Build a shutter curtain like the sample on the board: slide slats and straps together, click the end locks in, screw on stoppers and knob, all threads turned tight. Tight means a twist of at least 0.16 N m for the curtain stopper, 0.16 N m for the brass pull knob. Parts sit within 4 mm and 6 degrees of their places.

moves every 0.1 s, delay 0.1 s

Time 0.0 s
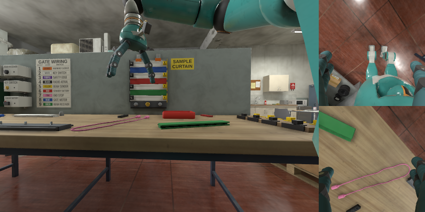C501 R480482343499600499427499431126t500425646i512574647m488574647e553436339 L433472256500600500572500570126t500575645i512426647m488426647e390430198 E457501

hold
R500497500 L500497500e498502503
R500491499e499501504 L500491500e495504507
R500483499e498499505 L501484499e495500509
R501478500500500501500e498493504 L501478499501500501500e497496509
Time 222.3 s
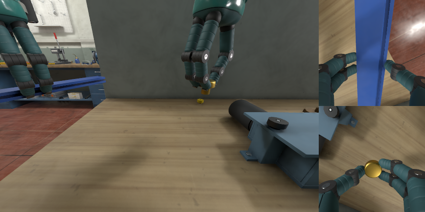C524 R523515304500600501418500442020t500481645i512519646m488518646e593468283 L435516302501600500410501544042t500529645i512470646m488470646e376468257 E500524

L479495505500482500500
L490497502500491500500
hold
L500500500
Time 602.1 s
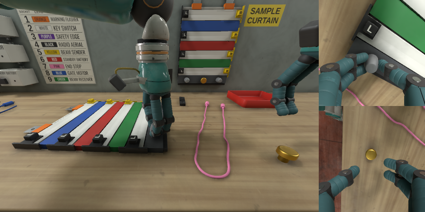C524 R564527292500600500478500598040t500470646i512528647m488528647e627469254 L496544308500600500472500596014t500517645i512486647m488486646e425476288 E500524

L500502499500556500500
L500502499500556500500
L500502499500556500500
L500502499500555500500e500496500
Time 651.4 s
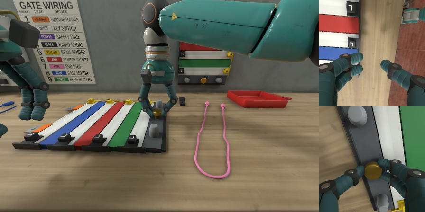C524 R499543329500600500405500531023t500480646i512519647m488520647e559497287 L440527289500600500499500400029t500524645i512478646m488477646e376458254 E500524

Rt500497500i500503500m500502500
Rt500498500m500502500
hold
R500500500500496501500
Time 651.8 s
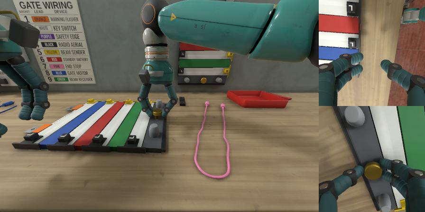C524 R499544329500600500405500531027t500477646i512521647m488522647e559497287 L440527289500600500499500400029t500524645i512478646m488477646e376458254 E500524

R500499501500478501500
R500499501500459500500i500501500
R500500501500451500500
R500500501500450500500
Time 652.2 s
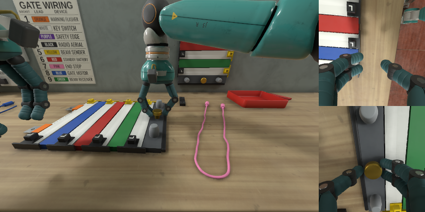C524 R499544329500600500402500481028t500477645i512522647m488523647e560495288 L440527289500600500499500400029t500524645i512478646m488477646e376458254 E500524

R500500501500449500500t500499500
R500500500500449501500
R500500500500449501500
R499500501500449500500
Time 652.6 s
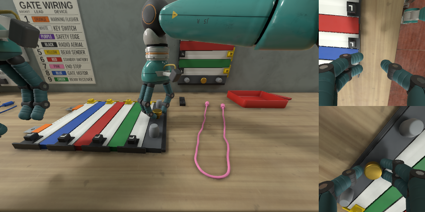C524 R499543329500600500443500418029t500476646i512522647m488523647e561491289 L440527289500600500499500400029t500524645i512478646m488477646e376458254 E500524

R499500500500449500500
R499499500500449500500t500504500i500496500m500495500
R500500500500449500500t500505500i500495500m500494500
R500500500500448501500t500505500i500495500e501498501
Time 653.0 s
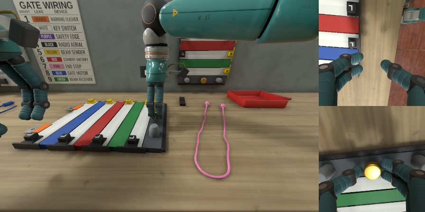C524 R499543329500600500507500400026t500478646i512521647m488521647e561488289 L440527289500600500499500400029t500524645i512478646m488477646e376458254 E500524

R499500500500449501500t500500499i500495500m500499500
R499500500500453500500t500502499i500499499m500498499
R499500500500470500500t500511496i500493497m500491497
R500500500500494500500t500520493i500487495m500485495
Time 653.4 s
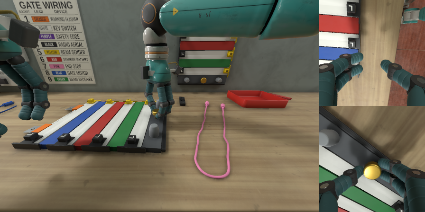C524 R499543329500600500571500429023t500478645i512519647m488519647e561487290 L440527289500600500499500400029t500524645i512478646m488477646e376458254 E500524

R500500500500522500500t500524489i500481492m500481492
R501500500500543500500i500482493
R501500500500552500500t500523490m500481492
R500500500500554499500
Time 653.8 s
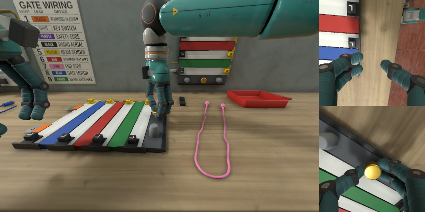C524 R499543329500600500528500404019t500481645i512517646m488518647e561488289 L440527289500600500499500400029t500524645i512478646m488477646e376458254 E500524

R500500500500555499500t500517493i500487495m500485494e498509498
R501500499500554500500t500516494i500488496m500486495
R501501499500554500500
R500501500500551500500
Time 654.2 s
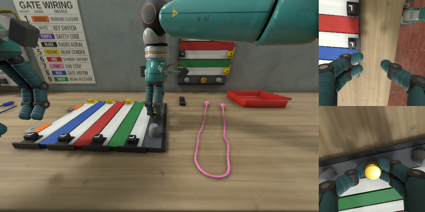C524 R499543329500600500449500414020t500481645i512517646m488518647e561492289 L440527289500600500499500400029t500524645i512478646m488477646e376458254 E500524

R500501500500532500500
R500501500500511500500t500517493i500487495
Rt500518493i500486495m500484495
Rt500520492i500485495m500484494
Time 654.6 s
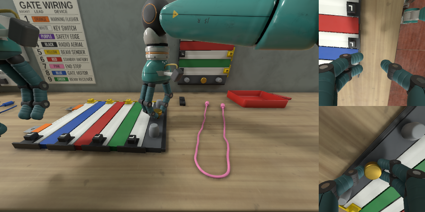C524 R499543329500600500426500433020t500481645i512517646m488518647e561493288 L440527289500600500499500400029t500524645i512478646m488477646e376458254 E500524

R500501500500502500500t500523490i500482493m500481493
R500502500500514500500
R500503500500525500500i500483493
R500503500500519499500
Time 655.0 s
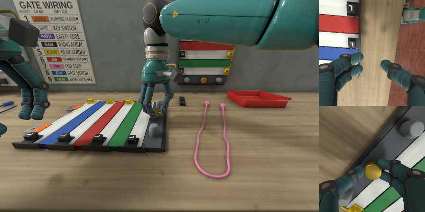C524 R499543329499600500417500444019t500481645i512517646m488518647e561493288 L440527289500600500499500400029t500524645i512478646m488477646e376458255 E500524

hold
hold
R500503500500514500500
R500503500500527500500
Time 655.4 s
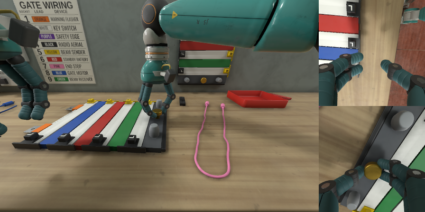C524 R499543329500600500410500456019t500481645i512517646m488518647e560494288 L440527289500600500499500400029t500524645i512478646m488477646e376458255 E500524

R500503500500520500500
hold
hold
R501503501499515500500
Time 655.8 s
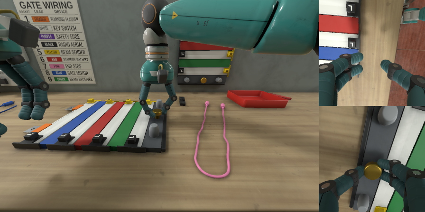C524 R499543329500600500402500478019t500481645i512517646m488518647e560494288 L440527289500600500499500400029t500524645i512478646m488477646e376458255 E500524

R501503500499527500500
R501503500500520500500
hold
hold
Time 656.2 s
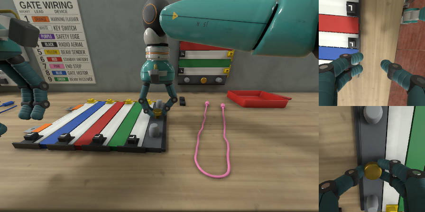C524 R499543329499600500400499504019t500481645i512517646m488518647e560496288 L440527289500600500499500400029t500524645i512478646m488477646e376458255 E500524

R501503501500505499500
R501503501500508499500
hold
hold
